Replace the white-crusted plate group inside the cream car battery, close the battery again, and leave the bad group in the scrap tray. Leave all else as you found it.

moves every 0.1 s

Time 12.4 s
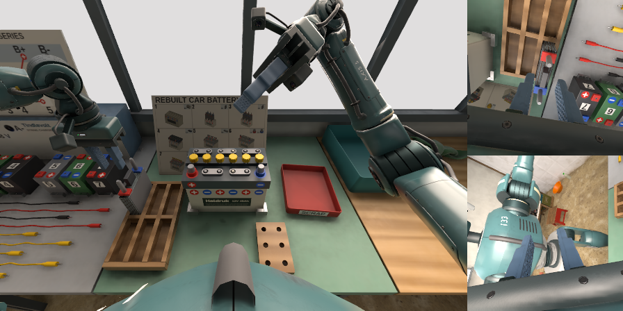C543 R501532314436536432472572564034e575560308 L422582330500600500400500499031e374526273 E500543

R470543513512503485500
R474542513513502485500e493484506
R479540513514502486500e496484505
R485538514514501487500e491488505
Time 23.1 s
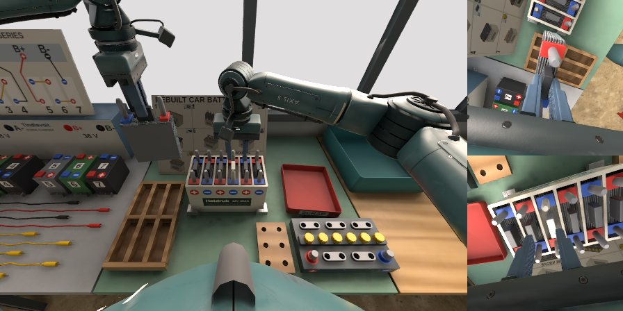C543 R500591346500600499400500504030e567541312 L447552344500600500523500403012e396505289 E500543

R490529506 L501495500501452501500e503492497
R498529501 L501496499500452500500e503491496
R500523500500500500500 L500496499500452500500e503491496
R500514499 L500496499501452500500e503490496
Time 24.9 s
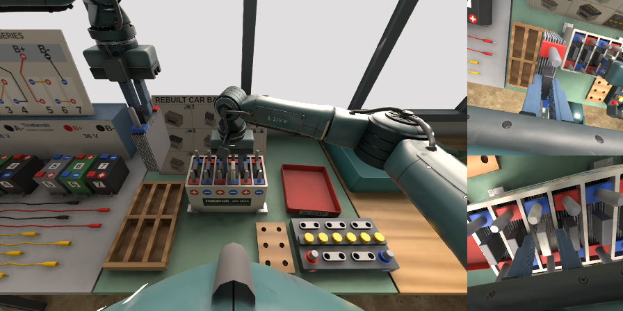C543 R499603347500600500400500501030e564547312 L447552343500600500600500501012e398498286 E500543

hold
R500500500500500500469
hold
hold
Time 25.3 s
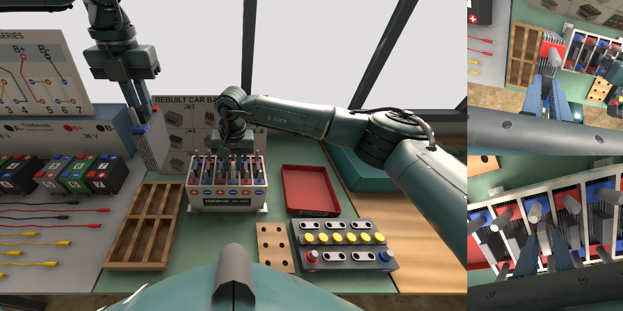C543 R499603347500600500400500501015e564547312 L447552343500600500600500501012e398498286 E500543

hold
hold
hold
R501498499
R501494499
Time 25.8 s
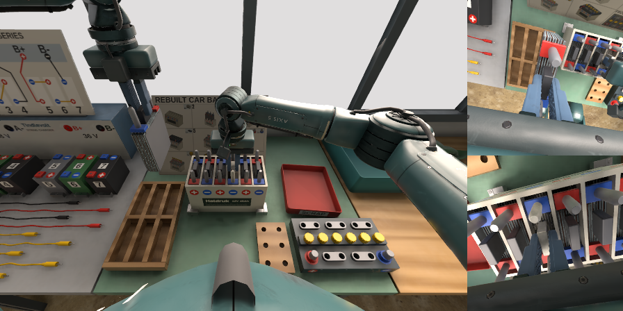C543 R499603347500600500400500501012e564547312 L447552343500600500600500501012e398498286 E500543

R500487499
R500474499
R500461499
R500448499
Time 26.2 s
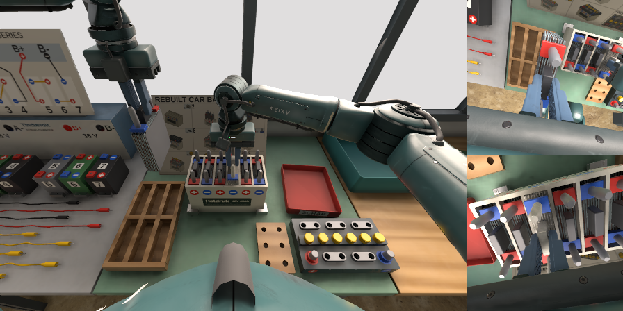C544 R499594346500600500400500501012e564543312 L447552343500600500600500501012e398498286 E500543

R500443499
R500442499
R501444499e498469498
R503444500e498462496
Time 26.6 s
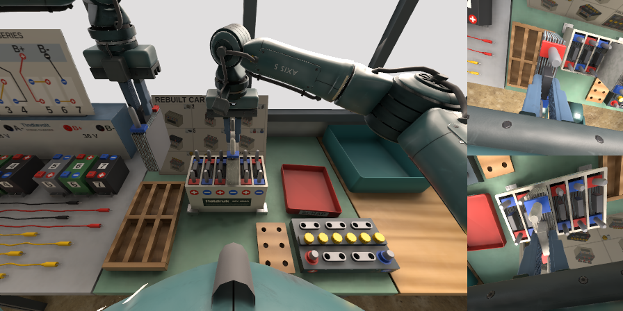C544 R499571346500600499400500501012e563531312 L447552343500600500600500501012e398498286 E500543

R508447500e501458493 L502495499
R521455500e514461490 L511495499
R536466501e527471489 L523495500
R548480503e536486489 L537495501
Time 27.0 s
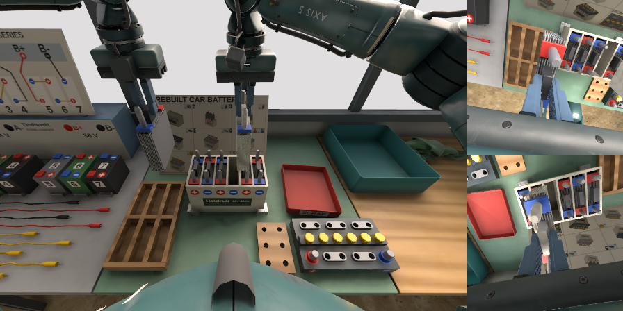C543 R507554347500600500400500501012e569516309 L451552344500600500600500501012e401497288 E500543

R553490503e539497489 L546495502
R552495502500500499500e539500487 L549495502
R552495501e538494483 L549495502
R552495501e536493481 L549495501
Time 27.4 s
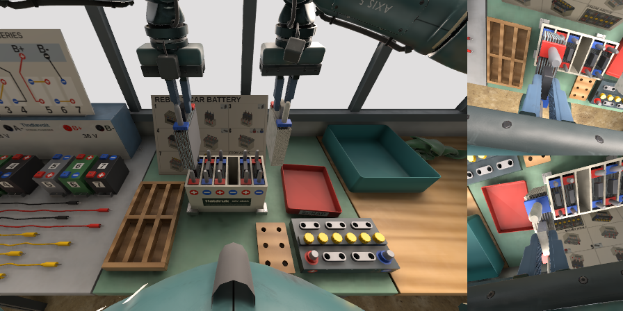C544 R529552348500600500400500500012e586515303 L472552345500600500600500501012e416495295 E500543

R553497502e534500482 L549496501501501500500
R551501502e531508484 L548499502
R549508501e529511484 L543505502
R544518501e526511484 L532516500
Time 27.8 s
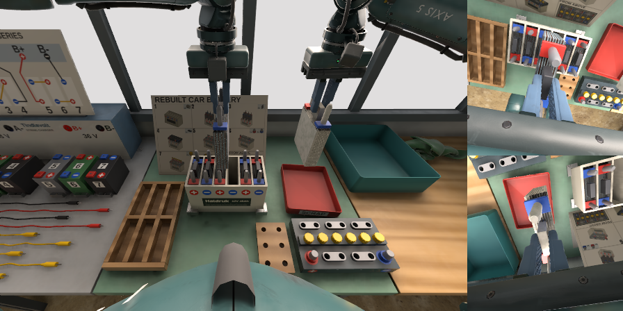C544 R552555350500600501400500501012e600518295 L492554347500600500600500500012e433496300 E500543

R536528501499500500500e522515486 L519525499
R526537500e517519490 L507525499
R516542500e513518492 L500519499
R508545498e508520497 L498508499
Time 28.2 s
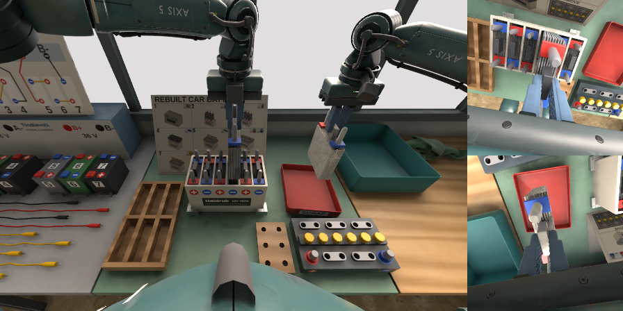C544 R565572350500600500400500501012e608525290 L498565347500600501600500500012e437501303 E500543

R503545498
R500544498
R499542498
R499533498
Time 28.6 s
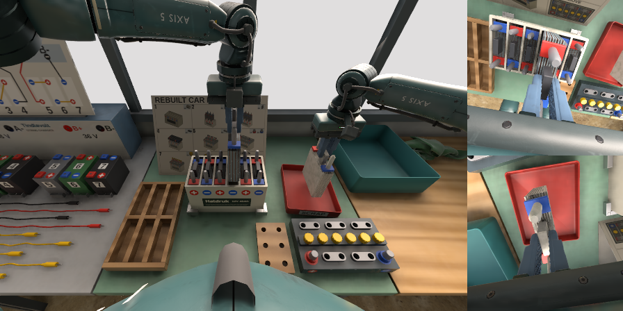C544 R566595350500600500400500501012e610535290 L498567347500600500600500500012e437501304 E500543

R499522498
R499513499
R499508499500500501500
R500502499
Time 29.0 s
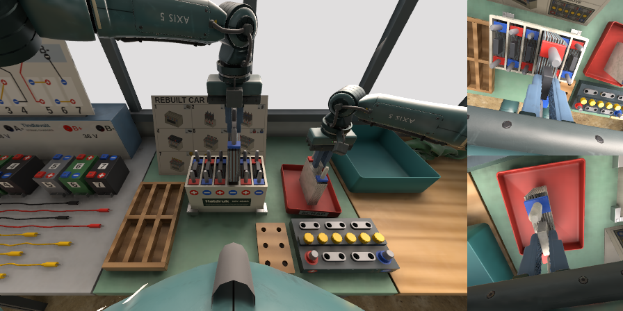C543 R566604350500600500400500501012e609539291 L498567347500600500600500500012e437501304 E500543

R500499498500500500500
hold
hold
R500502498500500500522
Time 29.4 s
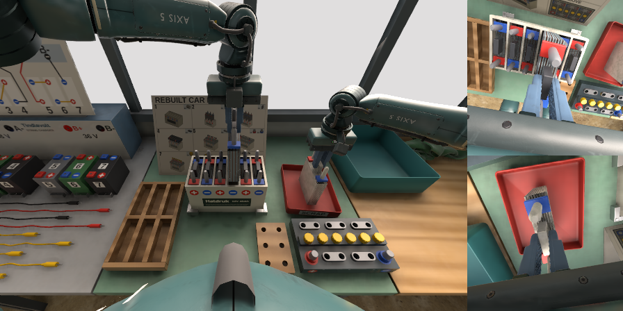C543 R566604350500600501400500501012e610539291 L498567347500600500600500500012e437501304 E500543

hold
hold
hold
hold
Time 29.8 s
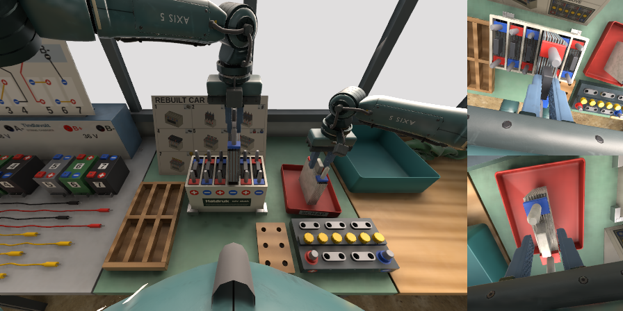C543 R566604350500600501400500501034e610539291 L498567347500600500600500500012e437501304 E500543

R500500499
R500498499 L500496499
R500488500 L499499498
R500476499 L497502497500499500500
R501465497500502500500 L497505498
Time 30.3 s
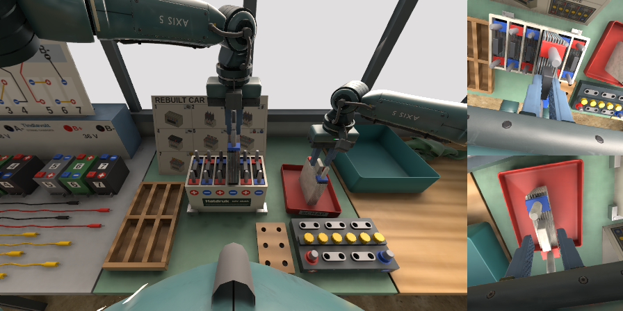C543 R566599350500600501400500501034e610537291 L497568346500600500600500501012e436501304 E500543

R501462494500504499500 L499506499
R502476487500510500500 L500509499
R504492480500515500500 L500512499
R505500477500518500500 L500520499
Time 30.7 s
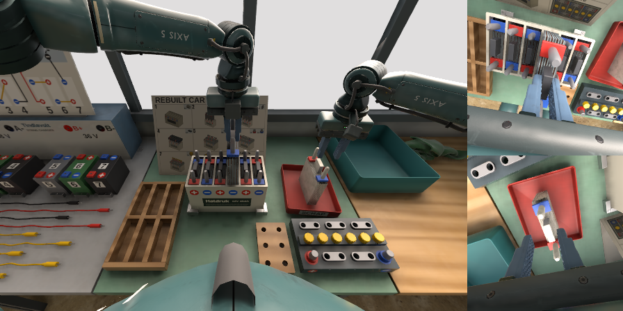C543 R566589345500600501401500515034e613534287 L497574346500600501600500501012e436504305 E500543

R504501477500518500500 L500528499
R504501476500518500500 L500534499
R505501477500517500500 L500534499
R505503477500517500500 L500532499
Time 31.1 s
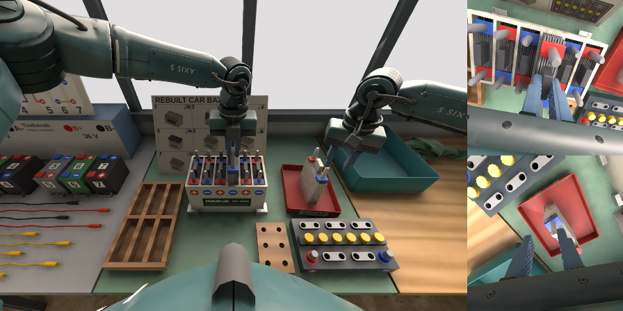C543 R568589335500600501409500541034e619534280 L497590346500600501600500501012e437511308 E500543

R504505478500518501500e509500486 L500527499
R503508480500518501500e508500487 L500518499
R503511481500518500500 L500511499
R503513481500518500500 L500507499
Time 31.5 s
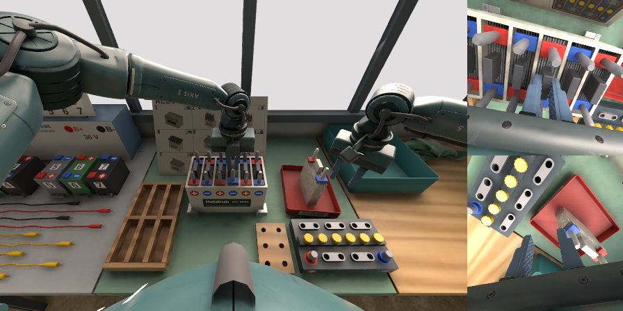C543 R570594326500600501423500564034e623536274 L497601346500600500600500501012e438517310 E500543

R503514483500517500500 L500504500
R503515483500517500500 L500501500
R503516482500518500500
R503516483500518501500
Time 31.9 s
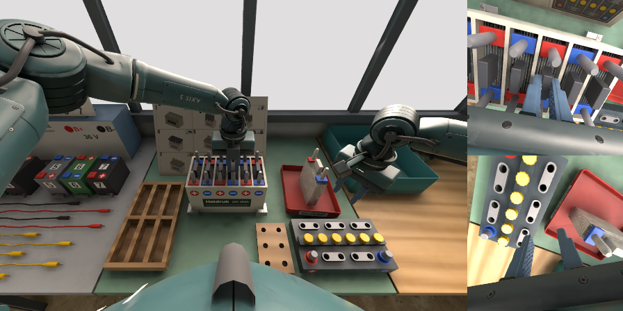C543 R571601319501600500443500582034e625538269 L497603346500600500600500501012e439518311 E500543

R503516484500517501500
R503515484500517500500
R502515484500517500500
R503515483500518500500
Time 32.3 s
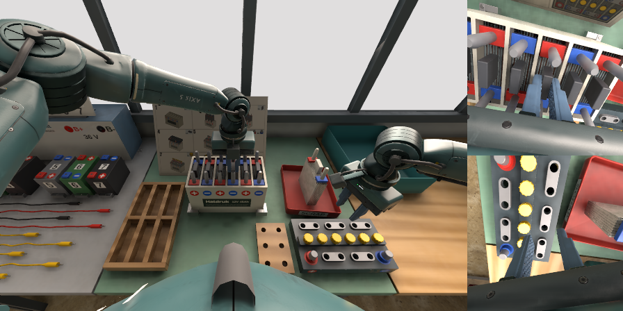C543 R572608312500600500467500594034e628540264 L497603346500600500600500501012e438518311 E500543

R503515483500517500500
R503515483500517500500
R502514485500516500500
R502512488500513500500
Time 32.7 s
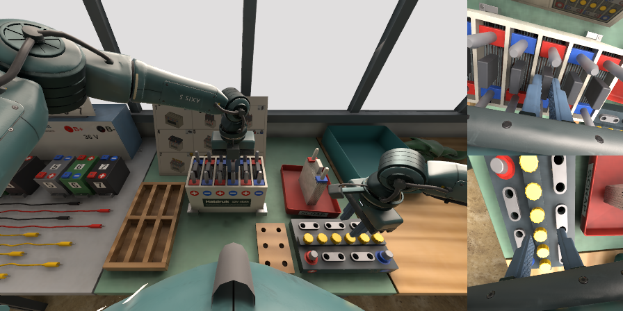C543 R573613306501600500489500599034e629542259 L497603346500600500600500501012e438518311 E500543

R501508491500509500500
R501504495500505500500
hold
hold
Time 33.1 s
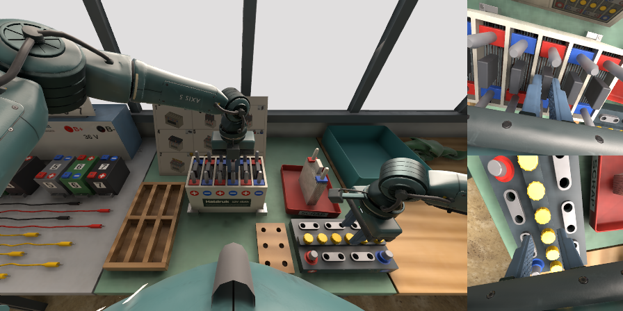C543 R574617303501600500501500600034e630542258 L497603346500600500600500501012e438518311 E500543

hold
R499509500
R498518501501499501500
R498523500
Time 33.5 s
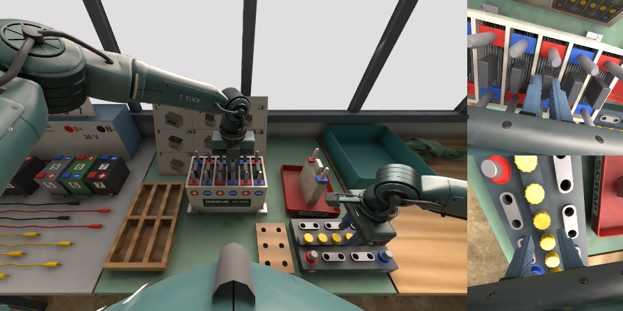C543 R574622303500600500500500600034e629544259 L497603346500600500600500501012e438518311 E500543

R499523500
R499519500
R500514500
R500507499
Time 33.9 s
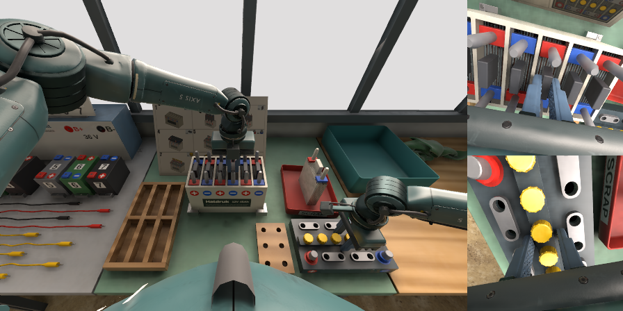C543 R573630303500600500500500600034e628546261 L497603346500600500600500501012e438518311 E500543

R500502499
hold
hold
R500500500500500500466 L500501499500500500519
hold
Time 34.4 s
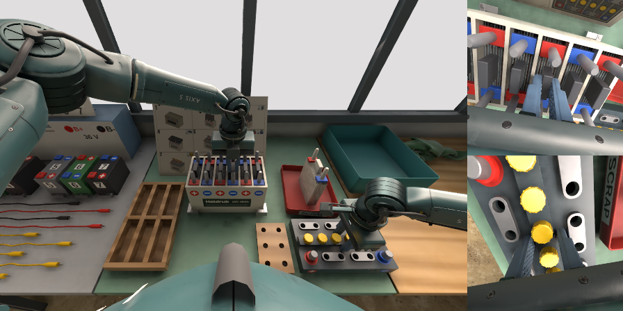C543 R573630303500600501500499600029e628547261 L497603346500600500600500501014e438518311 E500543

hold
hold
R500498500 L499499500
R500493500 L500488500
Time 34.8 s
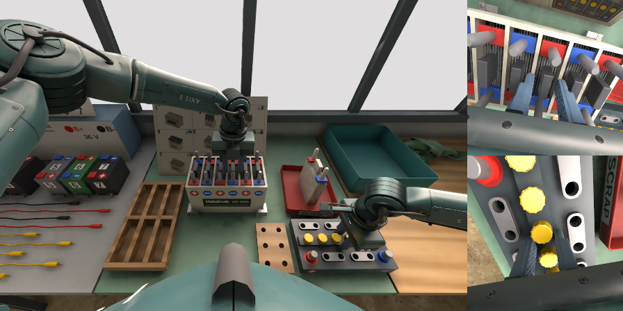C543 R573630303500600501500499600026e628547261 L497603346500600500600500501031e438518311 E500543

R500484500 L500475500
R500470501 L498461500
R500456501 L492454500
R500449501 L477462500
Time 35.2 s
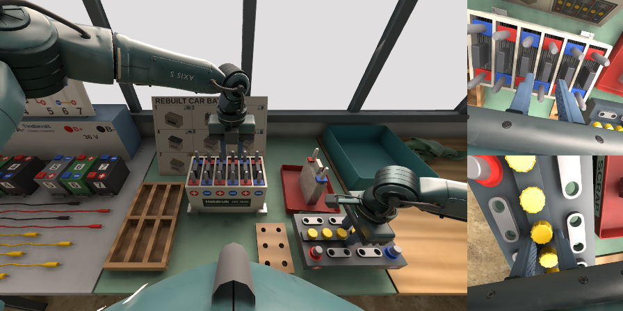C543 R573619303500600500500500600025e629543258 L496588347500600501600500501031e435510308 E500543

R499448500 L461476501
R498448501 L451487503
R497448503500501500500 L447493503
R491450506e497488512 L447496502e461496485
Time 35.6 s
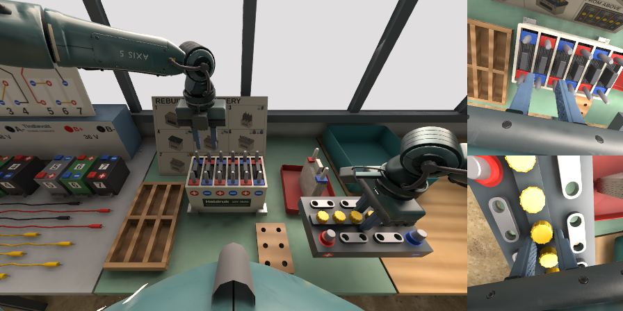C543 R573597303499600500501500600025e630539256 L476581347500600501600500501031e418506303 E500543

R482454510e492487524 L447497502
R472462516e486487537 L447497503
R464472520 L447496503
R459482523 L447496503
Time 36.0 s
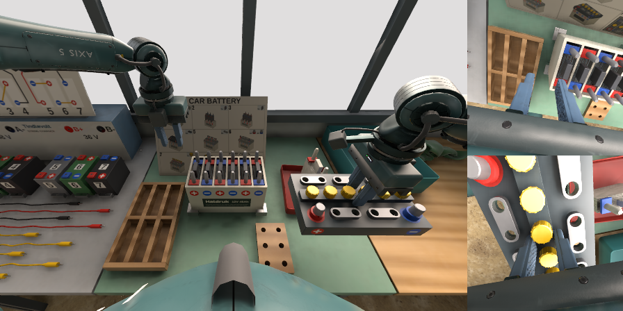C543 R561582310499600500501500600025e624534270 L453579349500600501600500501031e402506295 E500543

R457490523 L451497503
R456495523 L461497502
R456497524 L472498501
R456497524e461496538 L485499500
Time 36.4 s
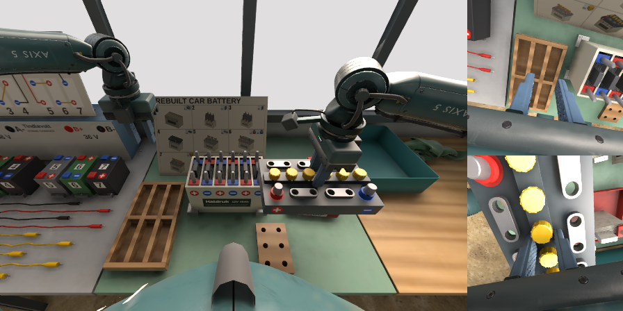C543 R543580320499600499501501600025e610532290 L436578349500600501600500501031e393509289 E500543

R457497523e460493533 L495500500
R457497523501500500500e458495530
R455497524e457496527
R455497524e457497523
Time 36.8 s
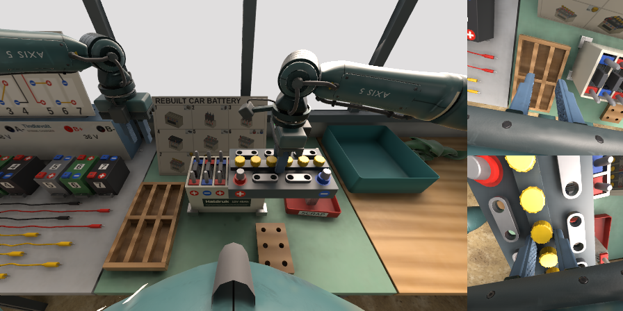C543 R523581330500600499501501600025e592531303 L434578350500600500600500501031e392509289 E500543

R456496524e455498520
R457496524e456498516
R457497524e455499513
R459501522e455500510
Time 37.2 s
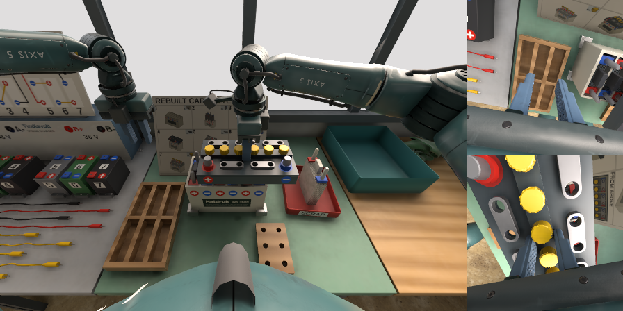C543 R504581341499600499501501600025e572531311 L434578350500600500600500501031e392509289 E500543

R464505519e458501507
R478511513e473505504
R491514506e491507501
R499509502e497505501
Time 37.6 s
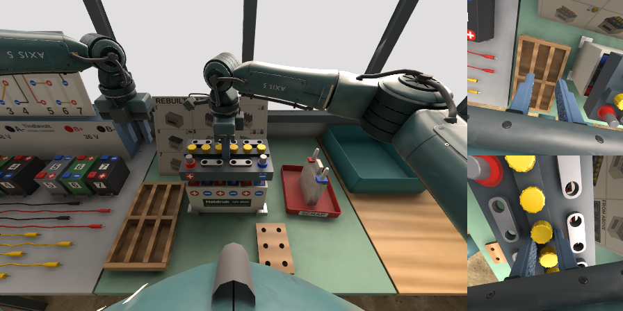C543 R494587347499600499501501600025e560533313 L434578350500600500600500501031e392509289 E500543

Re500500500
hold
hold
hold
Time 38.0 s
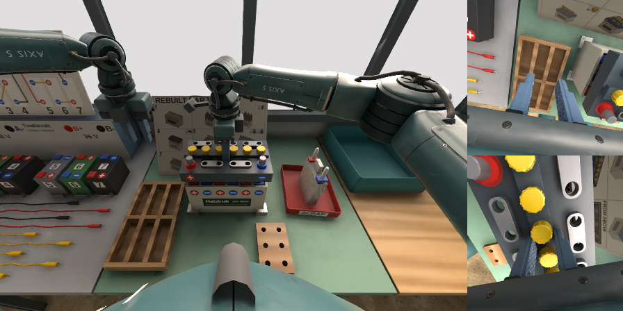C543 R494587347499600500501500600025e560533313 L434578350500600500600500501031e392509289 E500543

hold
R500501500
R500505499
R500509499
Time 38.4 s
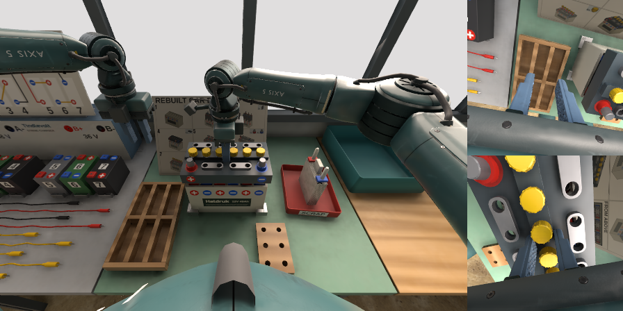C543 R494590347499600500501500600025e560534313 L434578350500600500600500501031e392509289 E500543

R500509499
R500509499
R500508499
R500507500
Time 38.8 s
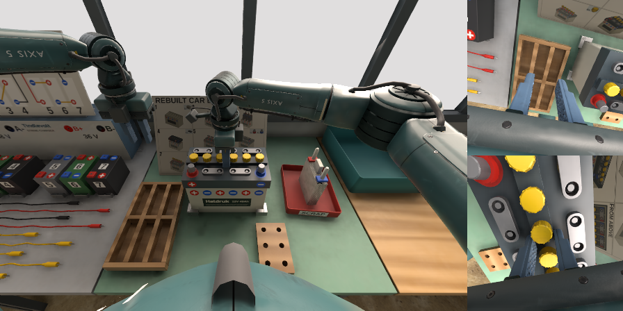C543 R494595347499600500501500600025e560537313 L434578350500600500600500501031e392509289 E500543

R500505500
R500500499
R500499499
hold
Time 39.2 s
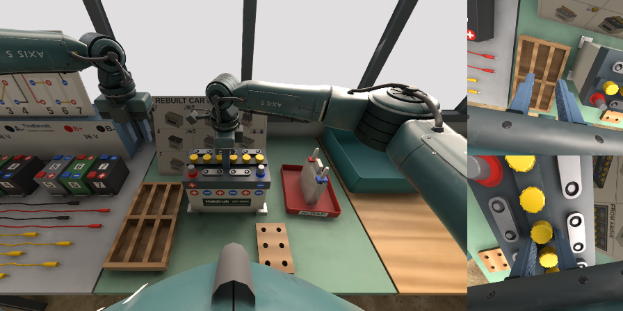C543 R494596347499600500501500600025e560537313 L434578350500600500600500501031e392509289 E500543

hold
R500502499500500500510
hold
R501501500
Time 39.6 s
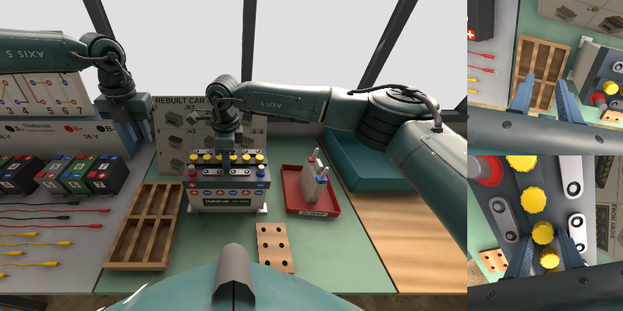C543 R494596347499600500501500600035e560538313 L434578350500600500600500501031e392509289 E500543

hold
R500498500
R500489500
R500479500
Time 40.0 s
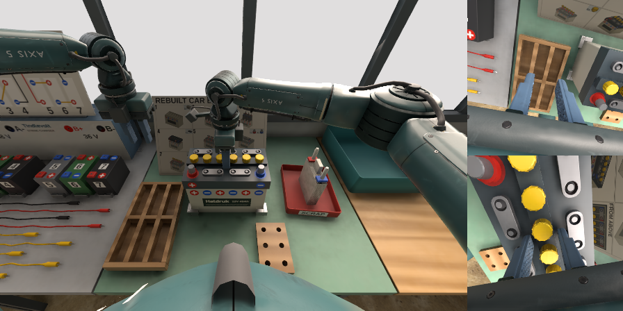C543 R494593347499600500501500600035e560537313 L434578350500600500600500501031e392509289 E500543

R503468499
R508461496
R519466489
R531477482
